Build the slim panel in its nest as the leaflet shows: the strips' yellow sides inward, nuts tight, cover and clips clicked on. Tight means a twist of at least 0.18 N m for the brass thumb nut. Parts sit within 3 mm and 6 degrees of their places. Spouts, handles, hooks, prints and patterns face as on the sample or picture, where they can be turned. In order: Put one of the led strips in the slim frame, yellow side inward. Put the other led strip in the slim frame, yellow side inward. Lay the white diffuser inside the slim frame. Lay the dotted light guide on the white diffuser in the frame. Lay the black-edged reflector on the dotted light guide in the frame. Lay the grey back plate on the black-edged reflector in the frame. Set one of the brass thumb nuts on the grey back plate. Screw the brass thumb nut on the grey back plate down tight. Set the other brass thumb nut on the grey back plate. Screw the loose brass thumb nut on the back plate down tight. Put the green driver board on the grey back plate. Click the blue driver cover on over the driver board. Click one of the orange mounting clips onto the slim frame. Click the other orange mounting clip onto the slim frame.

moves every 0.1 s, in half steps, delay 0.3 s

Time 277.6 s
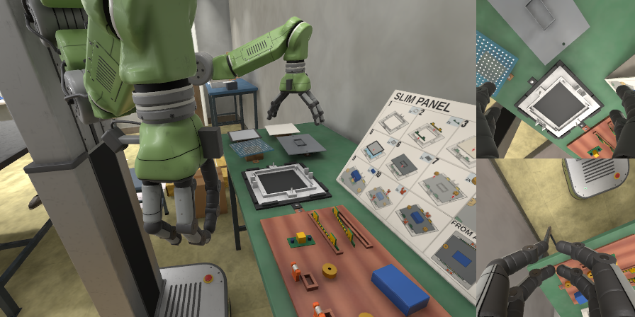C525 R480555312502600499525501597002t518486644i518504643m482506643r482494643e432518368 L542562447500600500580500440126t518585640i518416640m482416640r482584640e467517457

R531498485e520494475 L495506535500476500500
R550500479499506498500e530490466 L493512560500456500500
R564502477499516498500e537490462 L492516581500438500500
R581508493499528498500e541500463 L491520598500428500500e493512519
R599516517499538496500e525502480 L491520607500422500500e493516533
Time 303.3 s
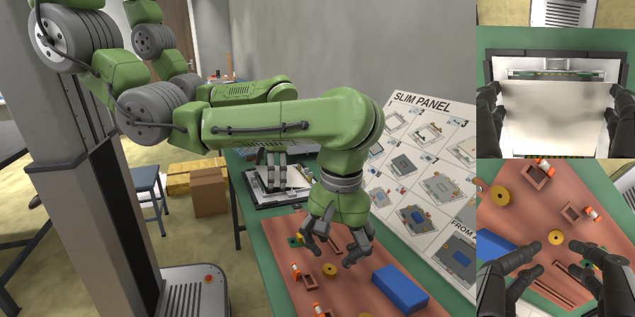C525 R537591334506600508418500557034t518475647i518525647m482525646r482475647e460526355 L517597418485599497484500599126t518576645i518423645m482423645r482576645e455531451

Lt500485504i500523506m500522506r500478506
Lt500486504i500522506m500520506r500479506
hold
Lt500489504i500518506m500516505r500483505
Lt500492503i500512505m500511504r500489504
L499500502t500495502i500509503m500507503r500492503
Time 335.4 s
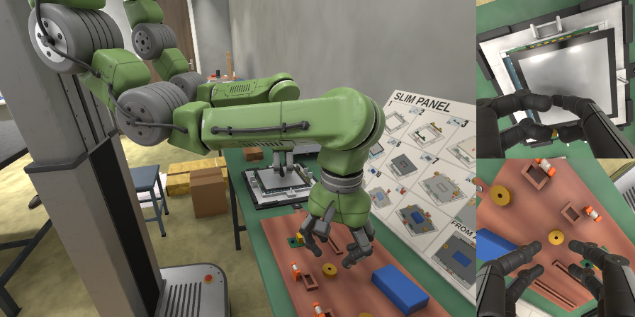C525 R537591334506600508418500557034t518475647i518525647m482525646r482475647e460526355 L527595416500600500511500599000t500500646i518488609m482489608r482511608e457530449

L499506496
L498506492
L500506492
L500506494t501503502
L498506494t501504502
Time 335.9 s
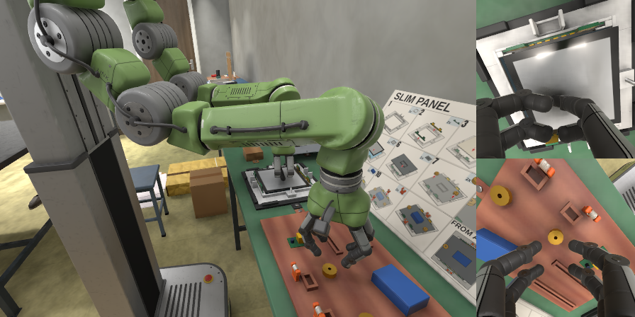C525 R537591334506600508418500557034t518475647i518525647m482525646r482475647e460526355 L527598416500600500511500599000t500498646i518489608m482489608r482511608e458530449

L497508497
L498508499
L496502501
L496496501
L498486501
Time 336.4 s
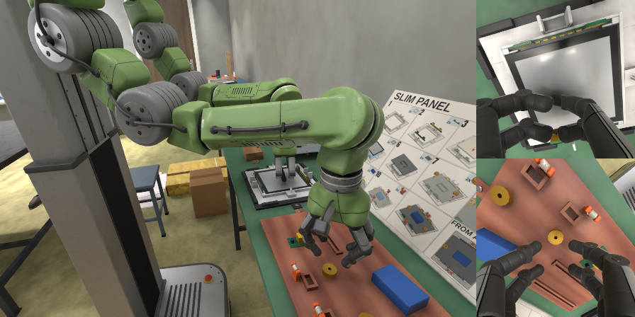C525 R537591334506600507418500557034t518475647i518525647m482525646r482475647e460526355 L528598414500600500511500599000t500500647i518489608m482489608r482511608e459530448

L498476501
L496470501t500499500
L495470504
L497480503t499499499
hold
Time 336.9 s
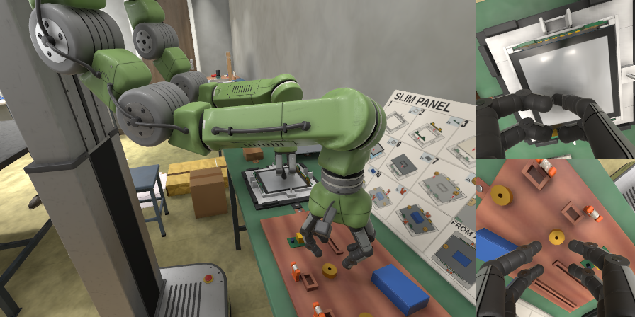C525 R537591334505600508418500557034t518475647i518525647m482525646r482475647e460526355 L528595413500600500511500599000t501502648i518489608m482489608r482511608e458530448

hold
hold
hold
Lt501503502i500499504m500499504r500501504
Lt505521506i500490521m500490521r500509521
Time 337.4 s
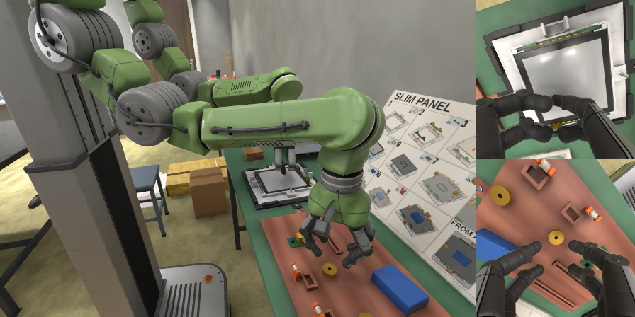C525 R537591334506600508418500557034t518475647i518525647m482525646r482475647e460526355 L528592414500600500511500599000t500500647i518489608m482489608r482511608e458529448

L498498501t511546507i500467537m500467537r500533537
Lt513559500i500450533m500450533r500550533
Lt512550494i500448516m500448516r500552516
Lt507531492
Lt505514495r500516498
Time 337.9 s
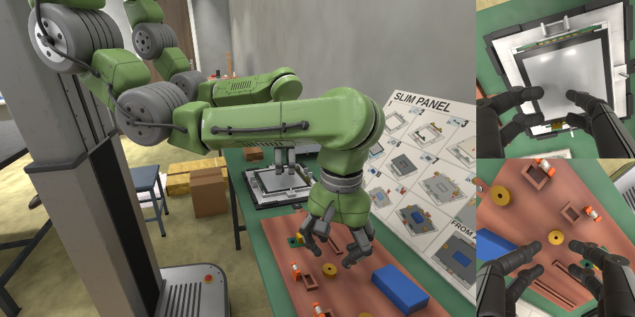C525 R537591334506600508418500557034t518475647i518525647m482525646r482475647e460526355 L528592414500600500511500599047t507533654i518470639m482470639r482530639e458529448

Lt503505498i500495499m500495499r500505499
hold
L499492504500502500500t501493500i500506500m500506500r500493500
L500480506500504500500t500487500i500512500m500512500r500488500
L507476525500514500500t500487500i500512500m500511500r500488500
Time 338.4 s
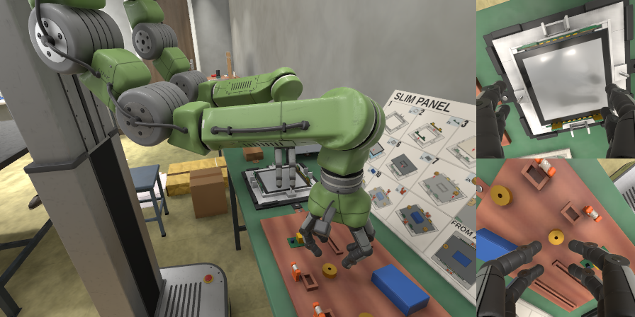C525 R537591334506600508418500557034t518475647i518525647m482525646r482475647e460526355 L528592414500600500511500599126t518574646i518426647m482426647r482574646e458529448

L519486553500530500500t500491500i500511500m500511500r500489500
L530498581500546500500t500494500i500511500m500511500r500488500
L540504603500558500500t500496500i500511500m500511500r500488500
L545504612500564500500t500496500i500511500m500511500r500489500
L546502614502566499500t500494500i500511497m500511498r500488495
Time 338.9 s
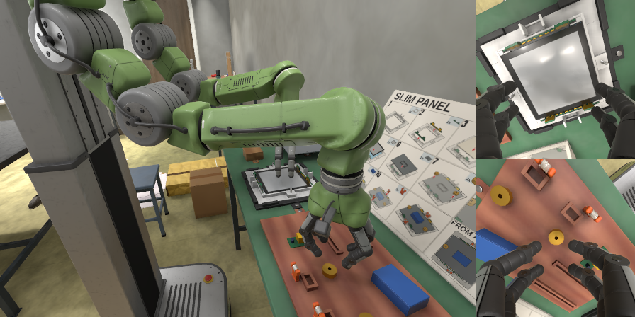C525 R537591334506600508418500557034t518475647i518525647m482525646r482475647e460526355 L531588421500600500527500596102t519559647i518441647m482441647r482558647e459529449

L546502614502566499500t500492500i500511493m500511494r500488491
L546502614499566498500t500491500i500512487m500512488r500488486
L546502614499566498500t500491497i500511487m500511486r500495493
L544504614502566499500t500491493i500504493m500504493r500496493
L541504607502562499500t500491490i500503496m500503495r500497496
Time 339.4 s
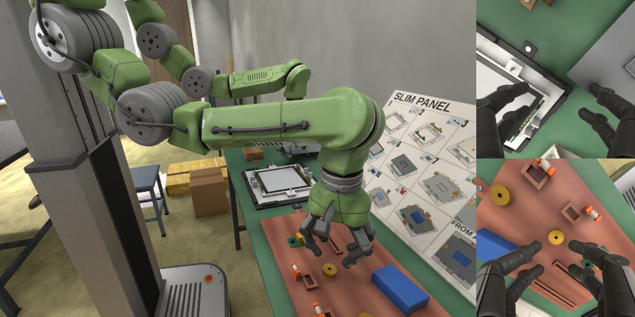C525 R537591334506600508418500557034t518475647i518525647m482525646r482475647e460526355 L543589450499600499576501565073t519549647i518460642m482459643r482538640e465526457

L538504593501554498500t500491488
L526510569501542498500t500496494
L513520536502524499500t500498496
L504520513502510499500t500498497
L499508502501504498500t500498501i500503499m500503499r500498499
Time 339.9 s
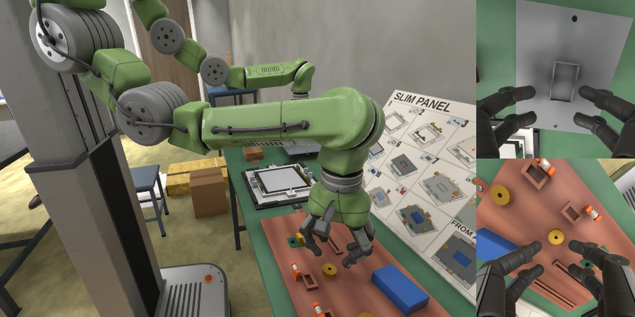C525 R537591334506600507418500557034t518475647i518525647m482525646r482475647e460526355 L555591478500600499599500516049t519534634i518469631m482469631r482531631e477520468

Lt500496501i500508497m500508497r500493497
Lt500499499i500499500m500499500r500501500
Lm500497501
L498500501
R498496501t500503500i500497500m500498500r500503500
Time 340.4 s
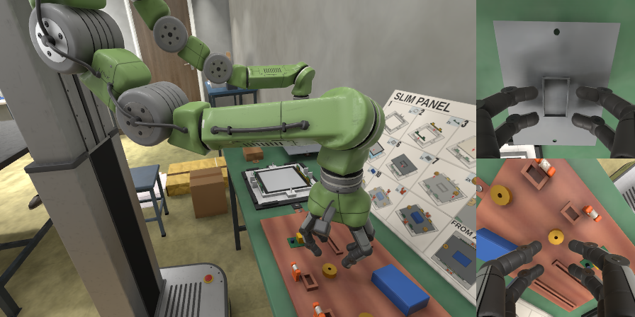C525 R537591334506600508418500557034t518475647i518525647m482525646r482475647e460526355 L556594481500600500600500508042t519531633i518473629m482473629r482527629e480518470

R499480504t500505500i500495500m500496500r500505500
R498468515500498500500t500505500i500495500m500496500r500505500
R500474550502490499500t500505500i500495500m500496500r500505500
R502490587502480499500t500504500i500496500m500496500r500504500
R505498609500476500500t500501500i500498500m500499500r500501500
